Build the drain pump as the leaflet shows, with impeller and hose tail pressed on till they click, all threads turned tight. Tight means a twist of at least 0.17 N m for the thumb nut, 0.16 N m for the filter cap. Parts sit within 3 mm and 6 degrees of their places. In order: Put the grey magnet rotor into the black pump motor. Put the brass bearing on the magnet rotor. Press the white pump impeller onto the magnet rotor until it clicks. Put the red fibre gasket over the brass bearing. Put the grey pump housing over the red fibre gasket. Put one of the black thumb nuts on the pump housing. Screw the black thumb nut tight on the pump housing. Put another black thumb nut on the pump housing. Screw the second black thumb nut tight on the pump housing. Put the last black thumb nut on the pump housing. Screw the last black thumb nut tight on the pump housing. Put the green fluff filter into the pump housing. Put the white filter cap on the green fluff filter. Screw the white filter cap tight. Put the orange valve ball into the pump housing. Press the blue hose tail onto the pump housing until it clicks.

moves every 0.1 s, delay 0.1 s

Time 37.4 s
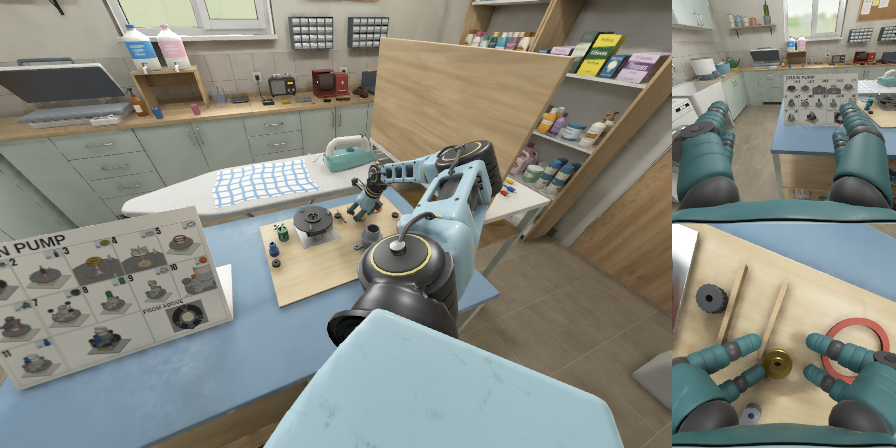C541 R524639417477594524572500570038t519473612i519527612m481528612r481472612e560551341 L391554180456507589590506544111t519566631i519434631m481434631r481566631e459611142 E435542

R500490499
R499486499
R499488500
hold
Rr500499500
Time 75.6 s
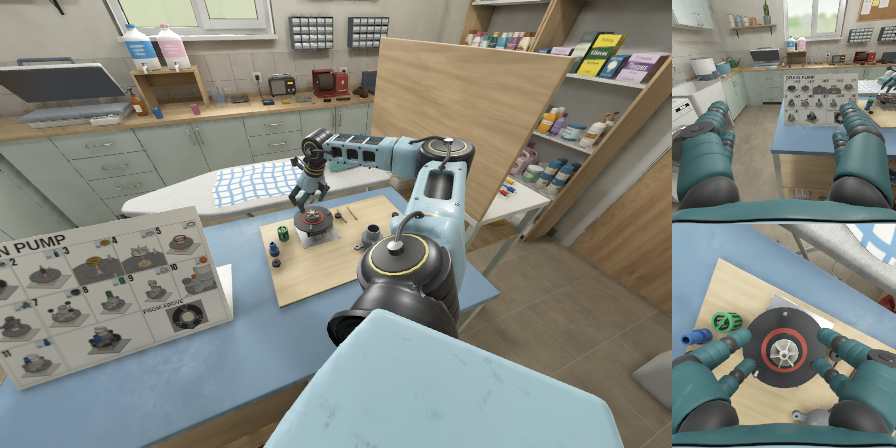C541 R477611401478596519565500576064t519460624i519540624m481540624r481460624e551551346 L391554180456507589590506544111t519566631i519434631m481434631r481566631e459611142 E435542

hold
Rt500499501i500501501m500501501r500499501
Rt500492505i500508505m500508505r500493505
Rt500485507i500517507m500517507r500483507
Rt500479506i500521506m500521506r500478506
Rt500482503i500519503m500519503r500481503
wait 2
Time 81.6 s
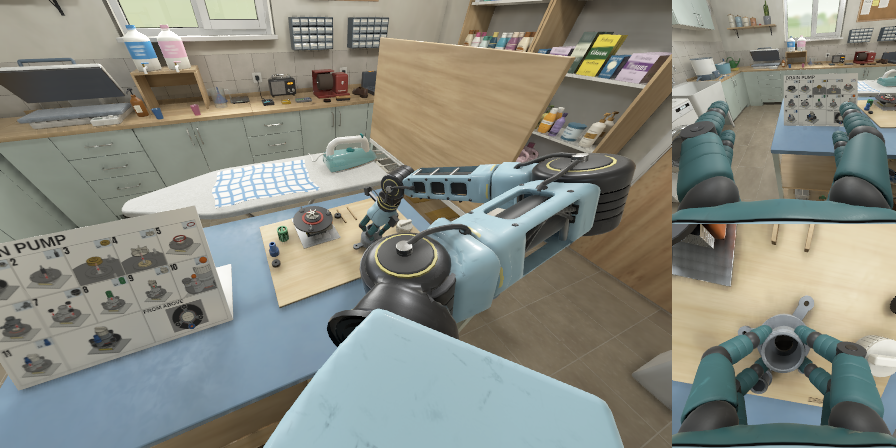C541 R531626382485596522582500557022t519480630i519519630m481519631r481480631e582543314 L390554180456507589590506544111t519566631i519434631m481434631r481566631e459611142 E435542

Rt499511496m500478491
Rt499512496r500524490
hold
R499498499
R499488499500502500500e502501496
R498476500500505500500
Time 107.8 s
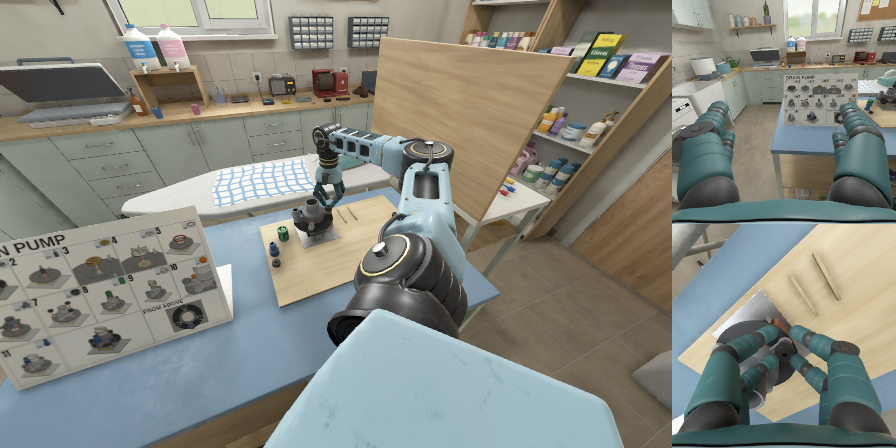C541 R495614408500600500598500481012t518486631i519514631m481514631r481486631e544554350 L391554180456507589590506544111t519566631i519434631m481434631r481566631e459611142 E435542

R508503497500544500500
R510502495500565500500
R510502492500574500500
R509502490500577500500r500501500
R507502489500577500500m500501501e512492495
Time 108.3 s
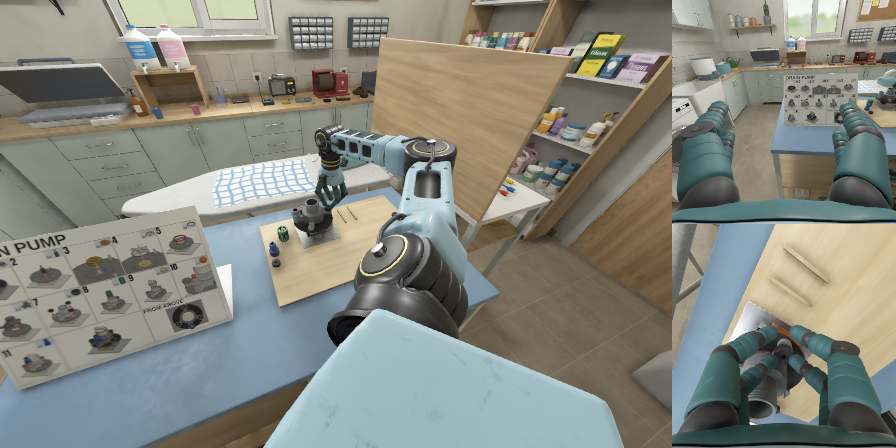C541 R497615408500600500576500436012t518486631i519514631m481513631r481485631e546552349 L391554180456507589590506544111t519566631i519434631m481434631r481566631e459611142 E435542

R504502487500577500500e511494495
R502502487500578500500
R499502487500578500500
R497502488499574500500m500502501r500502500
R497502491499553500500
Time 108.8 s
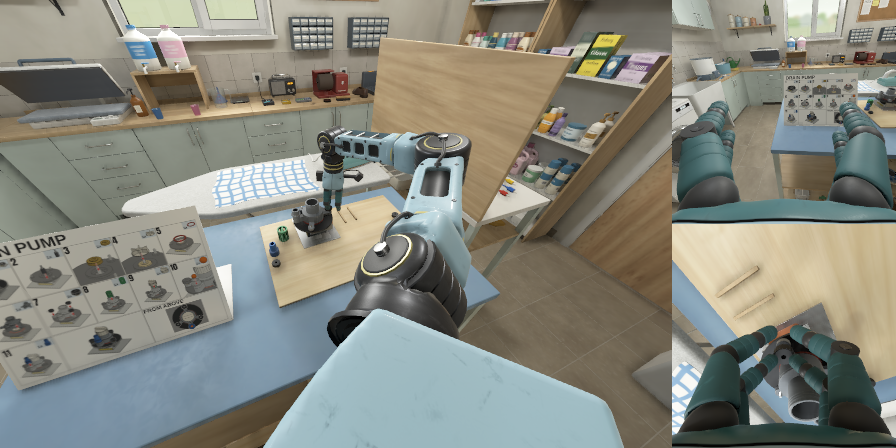C541 R498615403500600501479501402012t518486631i519514631m481513631r481485631e550549347 L390554180456507589590506544111t519566631i519434631m481434631r481566631e459611142 E435542

R498502494499530500500
hold
hold
Rm500503502
hold
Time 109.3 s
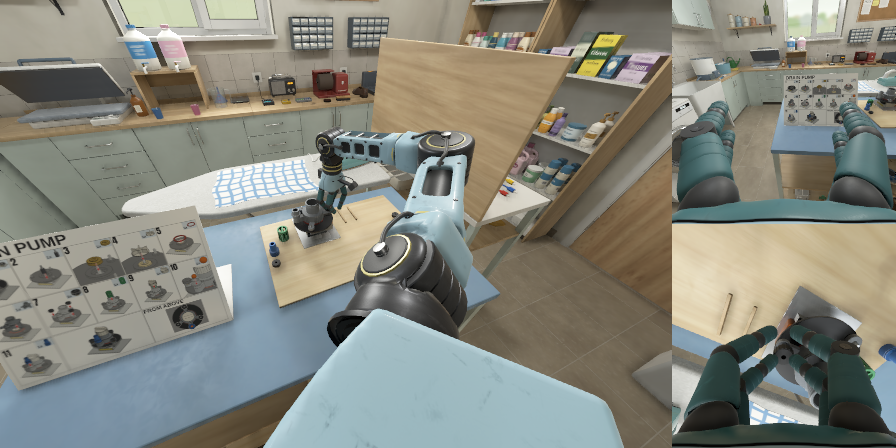C541 R498615401500600501437500422012t518486631i519514631m481513631r481485631e551548347 L391554180456507589590506544111t519566631i519434631m481434631r481566631e459611142 E435542

R501500499
R500497499r500503499
R501496501500488500500m500503501
R503496504500465500500
R504497507500443500500m500500499r500499500
R504498509500430500500m500499499
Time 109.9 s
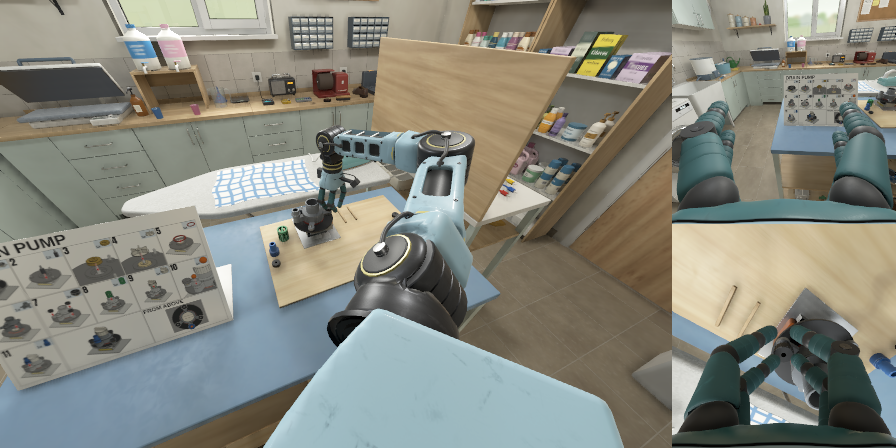C541 R498614402500600500455500411012t518486631i519514631m481516632r481488631e551548346 L391554180456507589590506544111t519566631i519434631m481434631r481566631e459611142 E435542

R501499510500426500500m500498499
R499499511501424500500
R496500511501424500500
R494500509501424500500
R492499507501424500500
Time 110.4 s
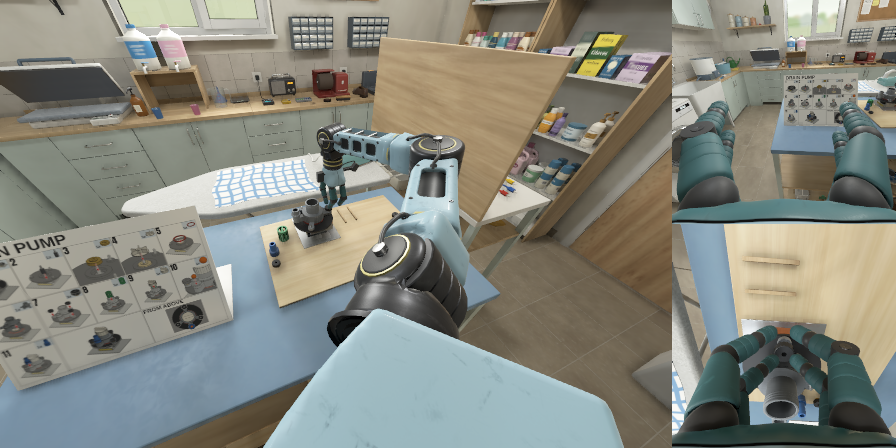C541 R498614406499600500555500416012t518486631i519514631m481514631r481486631e548550348 L391554180456507589590506544111t519566631i519434631m481434631r481566631e459611142 E435542

R491499505501424500500
R492501503501436500500
R495504502501459500500
R500505500501494500500
R505504498501530500500
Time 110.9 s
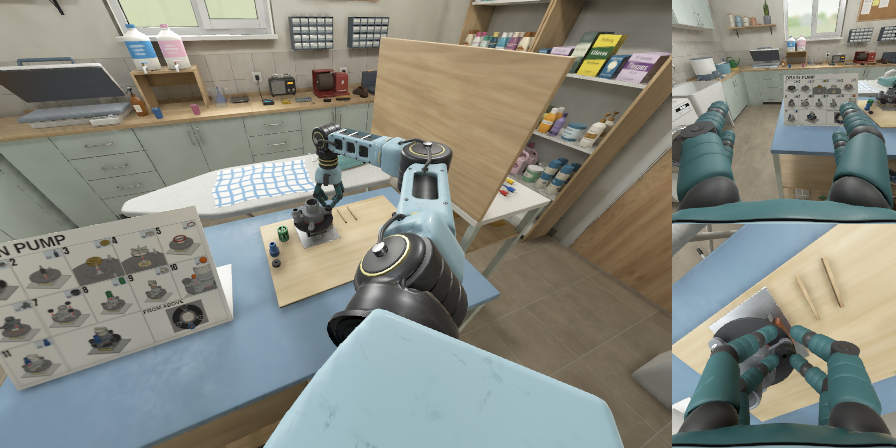C541 R495615408500600500599500488012t518486631i519514631m481514631r481486631e544554350 L391554180456507589590506544111t519566631i519434631m481434631r481566631e459611142 E435542

R509503496500556500500
R510503494500570500500
R510502491500575500500
R508502489500577500500m500501501e513491495
R506502488500578500500e512494495
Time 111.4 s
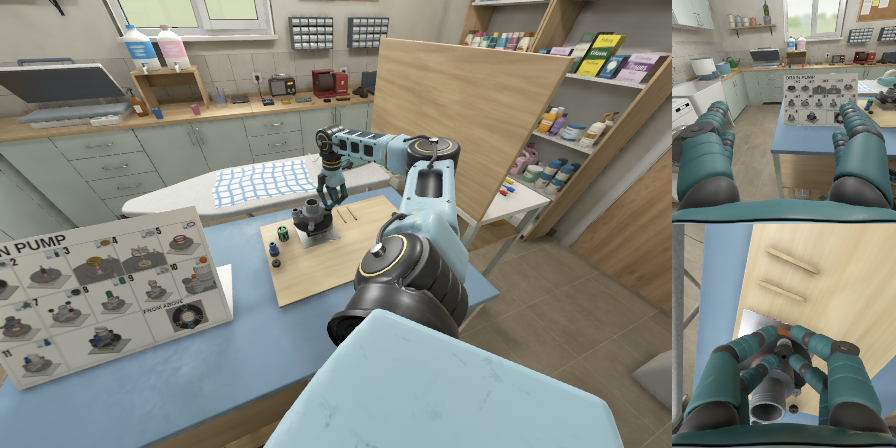C541 R498615407500600501561501421012t518486631i519514631m481513630r481486631e546551349 L390554180456507589590506544111t519566631i519434631m481434631r481566631e459611142 E435542

R503502487500578500500m500502501r500500501
R500502487500578500500
R498502487499578500500
R497501489499565500500m500503501
R498498493499542500500
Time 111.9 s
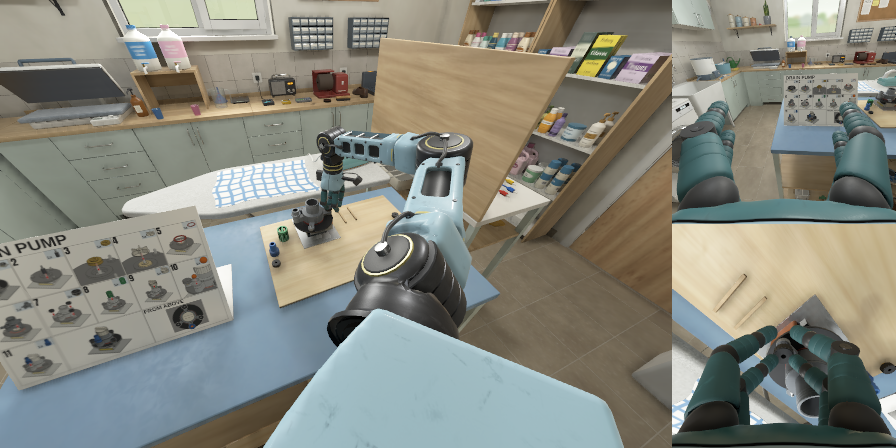C541 R498615402500600501459501409012t518486631i519514631m481513631r481486631e550549347 L391555180456507589590506544111t519566631i519434631m481434631r481566631e459611142 E435542

R500496498499507500500
R503496503499471500500m500500501
R504497507500445500500m500499500
R504498510500431500500r500500499
R501499510500426500500
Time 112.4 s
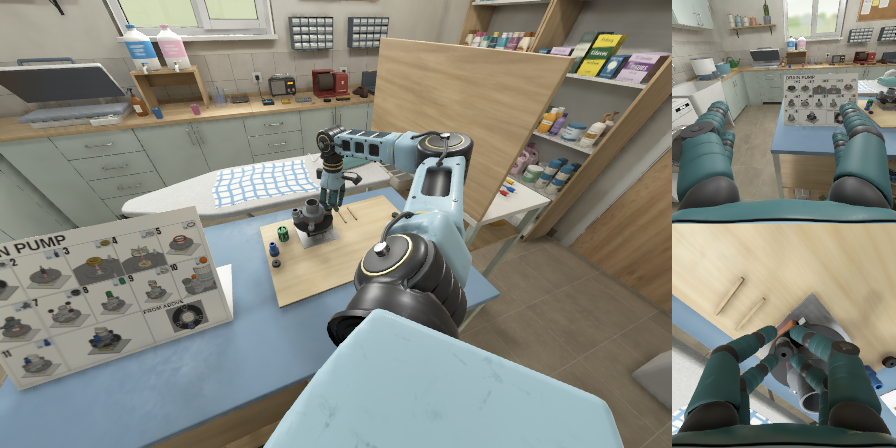C541 R498614403500600500473500404012t518486631i519514631m481515632r481486632e550549347 L391554180456507589590506544111t519566631i519434631m481434631r481566631e459611142 E435542

R499499511500424500500
R496500510501423500500
R494499509501423500500
R492499507501424500500
R491499505501424500500
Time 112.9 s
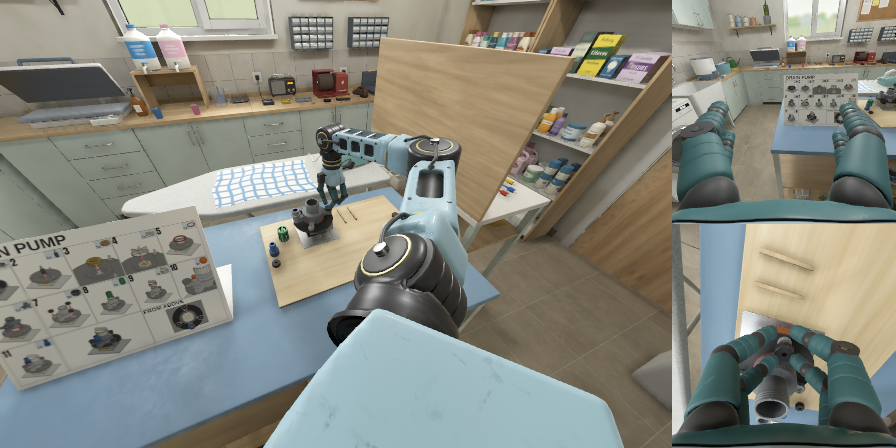C541 R497614407500600500572500430012t518486631i519514631m481514632r481486631e547551348 L391554180456507589590506544111t519566631i519434631m481434631r481566631e459611142 E435542

R492501503501437500500
R495504502501459500500
R500505500501494500500
R506504498500530500500
R509503496500556500500
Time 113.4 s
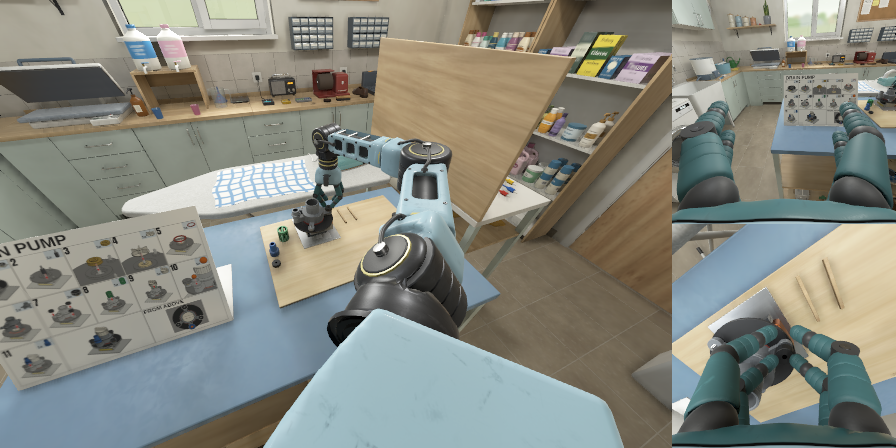C541 R495615409500600500599500484012t518486631i519514631m481514631r481486631e544554350 L391555180456507589590506544111t519566631i519434631m481434631r481566631e460611142 E435542

R510502493500570500500
R509502491500575500500
R508502489500577500500
R506502488500578500500e512493495
R503502487500578500500e510495495
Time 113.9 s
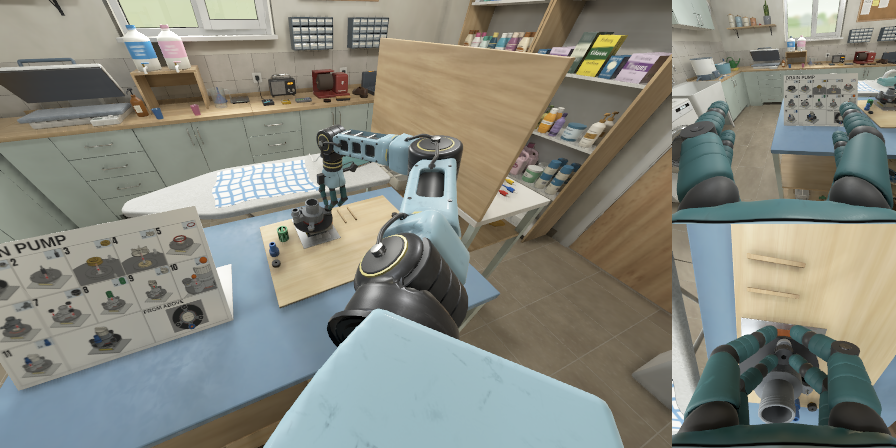C541 R498616406500600500543500410012t518486631i519514631m481513631r481485631e547551349 L390555180456507589590506544111t519566631i519434631m481434631r481566631e459612142 E435542

R500502487500578500500r500501501
R498502487500577500500
R497502489499564500500m500502501r500502501
R497502493499542500500
R499502496
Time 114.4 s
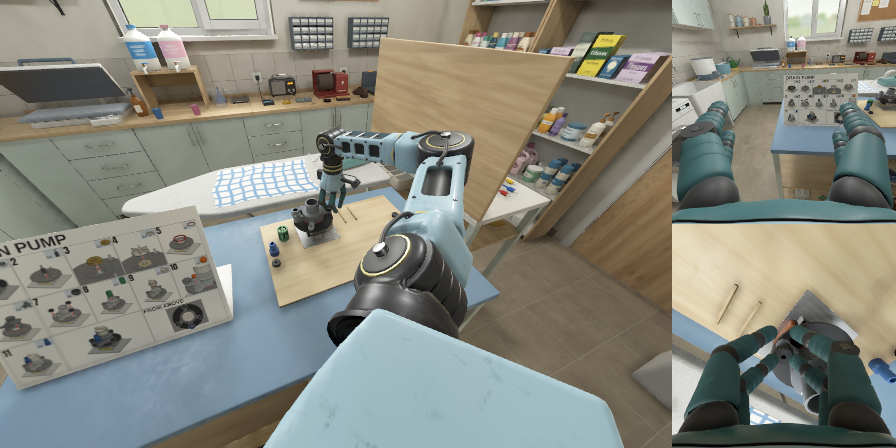C541 R498615402500600501446501416012t518486631i519514631m481513631r481486632e550548347 L391554180456507589590506544111t519566631i519434631m481434631r481566631e459611142 E435542

hold
Rr500501499
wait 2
R500499498
R501496499500496500500
R502495502500476500500
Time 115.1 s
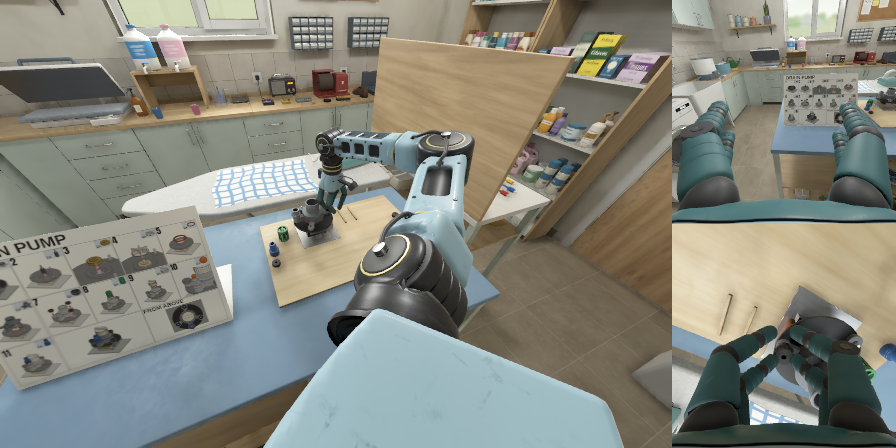C541 R498615401500600501437500422012t518486631i519514631m481514631r481486631e551548347 L391554180456507589590506544111t519566631i519434631m481434631r481566631e459611142 E435542

R504496506500453500500
R504498509500436500500m500500499
R503499510500428500500r500499500
R500499511500425500500m500499500
R497499511501424500500
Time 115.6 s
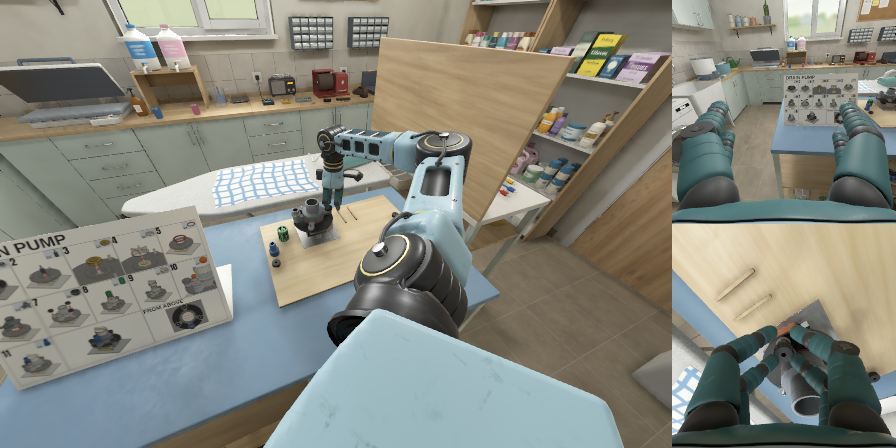C541 R498614403500600500493500400012t518486631i519514631m481515631r481487631e549549347 L391554180456507589590506544111t519566631i519434631m481434631r481566631e459611142 E435542

R495499510501423500500
R493499508501423500500
R491499506501424499500
R490500504501428500500
R493503502501448500500
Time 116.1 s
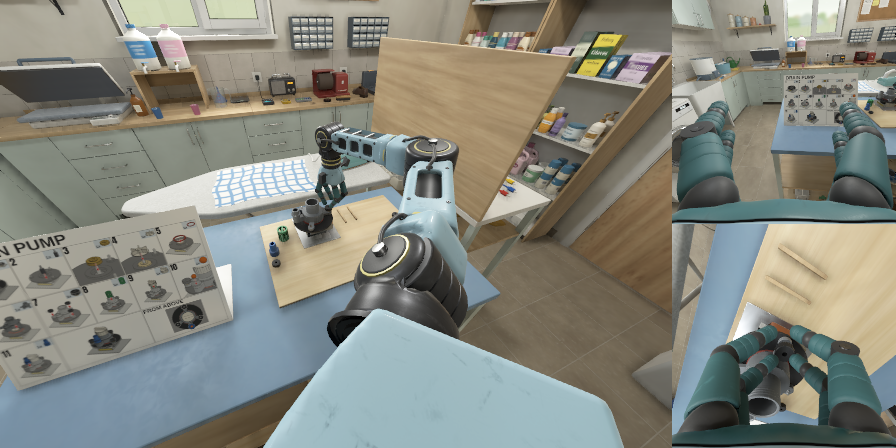C541 R496614408500600500585500447012t518486631i519514631m481514631r481486631e545552349 L391554180456507589590506544111t519566631i519434631m481434631r481566631e459611142 E435542

R497505501501475500500
R504505499501513500500
R508503497500544500500
R510503495500565500500m500501500
R510503492500573500500
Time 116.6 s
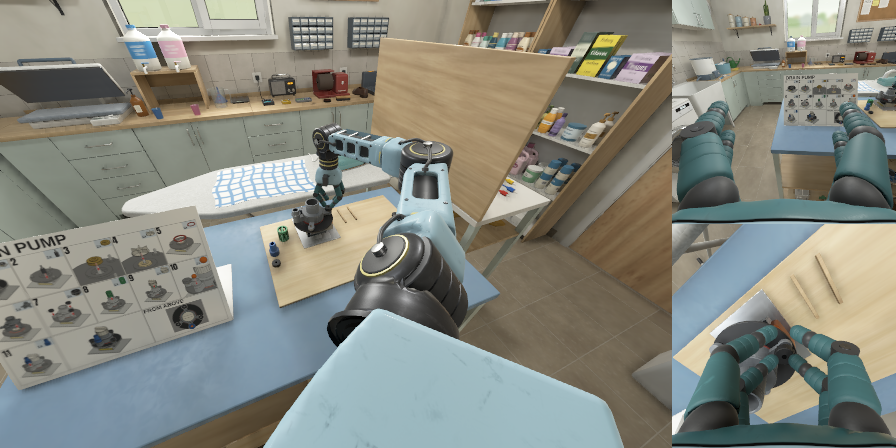C541 R495615409500600501595500470012t518486631i519514631m481513631r481485631e544553350 L391554180456507589590506544111t519566631i519434631m481434631r481566631e459611142 E435542

R509502490500576500500m500502501r500501500
R507502488500577501500m500503501e512491496
R504502487500578501500e512494495
R502502487500578500500
R499502486499578500500m500504502
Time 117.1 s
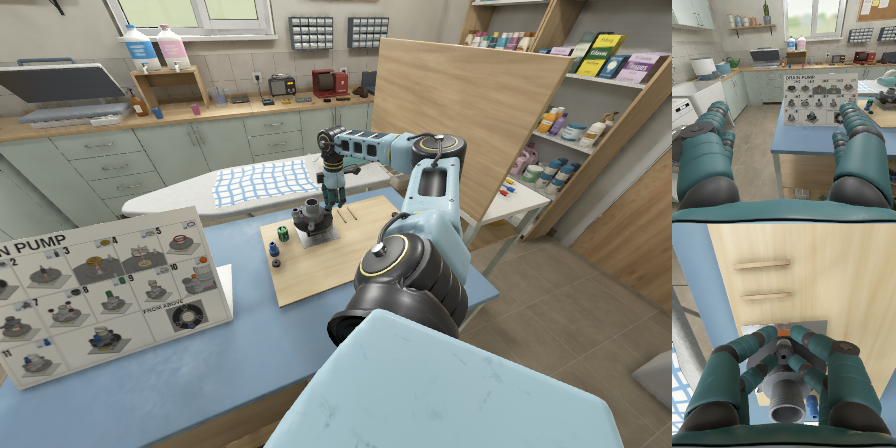C541 R498615405499600501522501402012t518486631i519514631m481513630r481486631e549550348 L391554180456507589590506544111t519566631i519434631m481434631r481566631e459611142 E435542

R497501487499574500500
R497498491499554500500
R499496495499526500500
R502496501499488500500m500501500
R504496505500457500500m500499499
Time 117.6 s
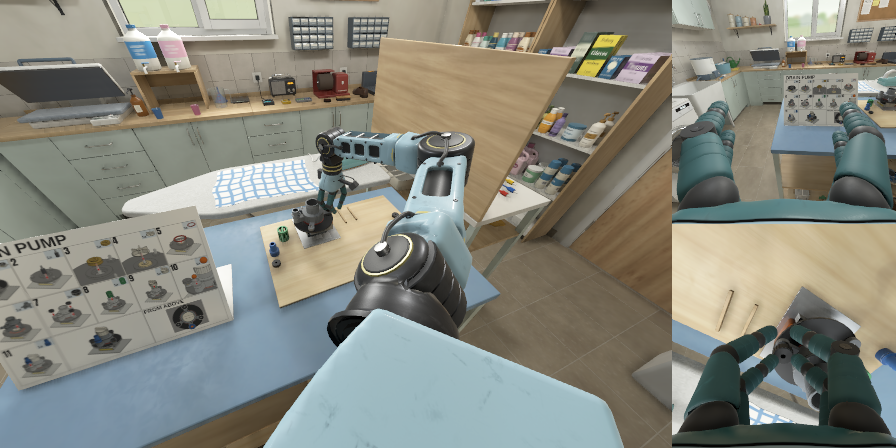C541 R498615401500600501440500420012t518486631i519514631m481516632r481486631e551548347 L391555180456507589590506544111t519566631i519434631m481434631r481566631e460612142 E435542

R504498509500436500500m500498499
R502499510500427499500
R500499511500424499500
R497499511501424500500
R495499509501424500500
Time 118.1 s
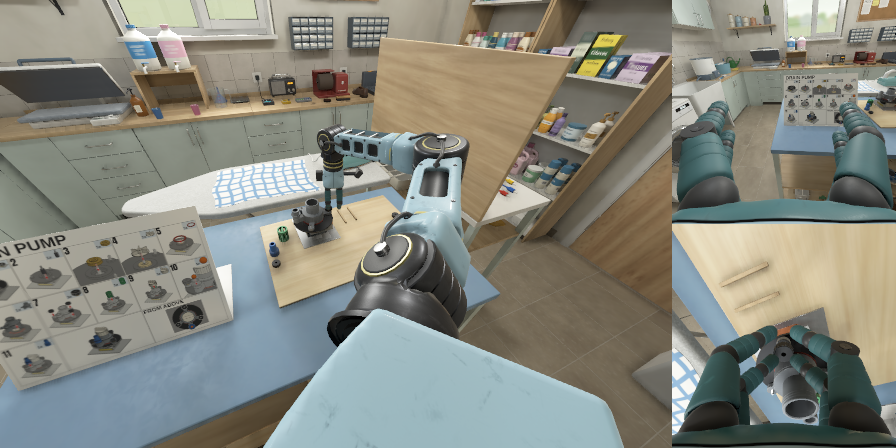C541 R498615404500600500515500401012t518486631i519514631m481515631r481486631e549550348 L391554180456507589590506544111t519566631i519434631m481434631r481566631e459611142 E435542

R493499508501424500500
R491499506501424500500
R491500505501428500500
R493503502500448500500
R497505501500475500500
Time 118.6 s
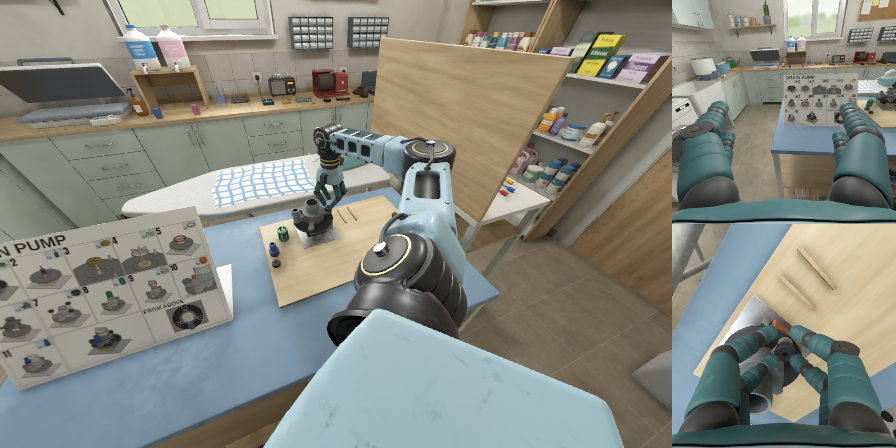C541 R495615408500600500594500466012t518486631i519514631m481514631r481486631e544553349 L391555180456507589590506544111t519566631i519434631m481434631r481566631e460611142 E435542

R503505499500512500500
R508503497501544500500
R510502494501565500500
R511502492500574500500
R509502490500576501500m500501501
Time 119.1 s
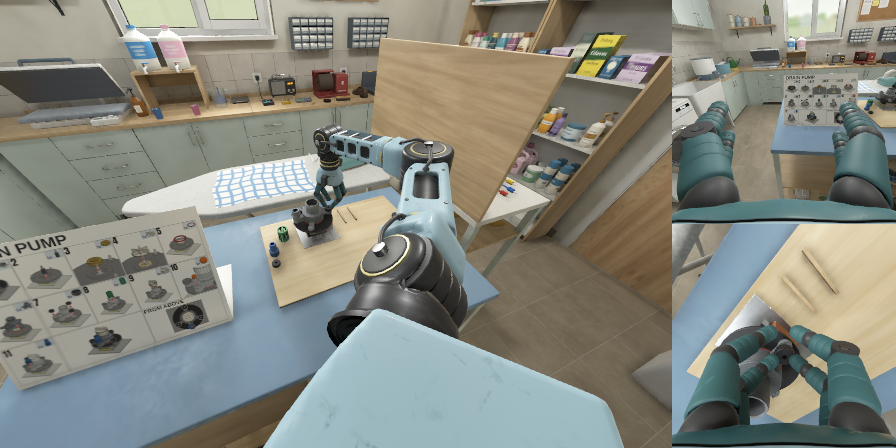C541 R496616408500600501588500453012t518486631i519514631m481513630r481486631e545553350 L391555180456507589590506544111t519566631i519434631m481434631r481566631e459612142 E435542

R507502488500577500500
R504502487500577500500e510494496
R502502486499578500500e509497496
R499502487499578500500m500502502
R498502488499574500500
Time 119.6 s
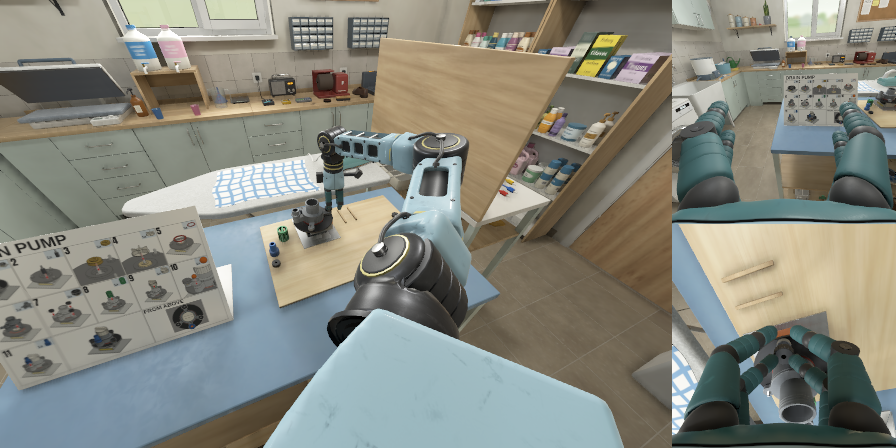C541 R498616404500600501501501400012t518486631i519514631m481513630r481485631e549549347 L391554180456507589590506544111t519566631i519434631m481434631r481566631e459611142 E435542

R498502491499553500500
R499502494499530500500
hold
R501502498
Rm500502500
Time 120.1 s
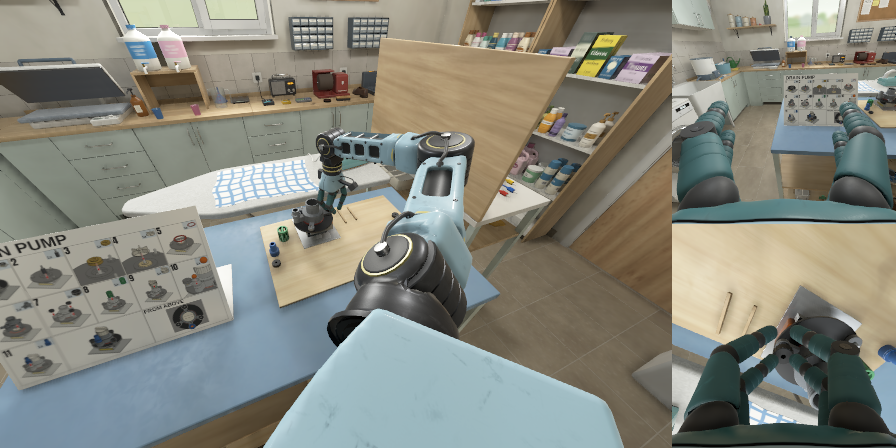C541 R497616401499600501438500422012t518486631i519514631m481514632r481486631e551548347 L391555180456507589590506544111t519566631i519434631m481434631r481566631e460611142 E435542

hold
R501500498
R501497498r500500501
R502495500500488499500
R503496504500465500500
R504497508500443500500m500499500
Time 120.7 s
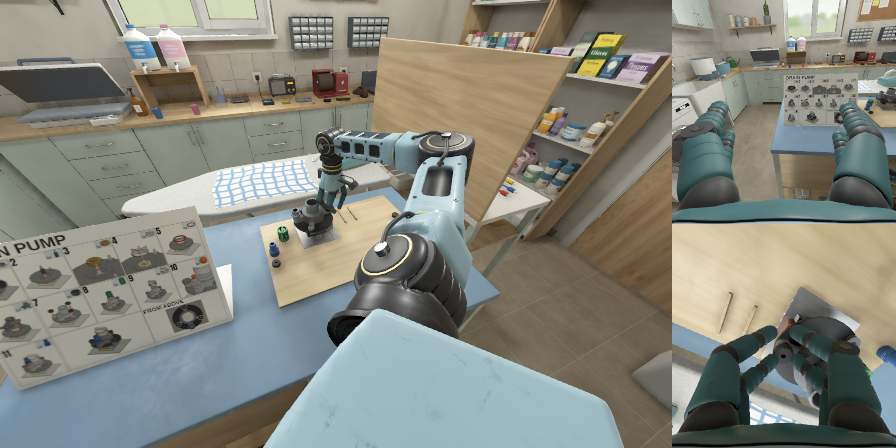C541 R498615401500600500442500418012t518486631i519514631m481515631r481486632e551548346 L391554180456507589590506544111t519566631i519434631m481434631r481566631e459611142 E435542

R503499510500430500500
R501499511500425500500r500500499
R499499511501424500500
R497499510501424500500
R494499509501424500500
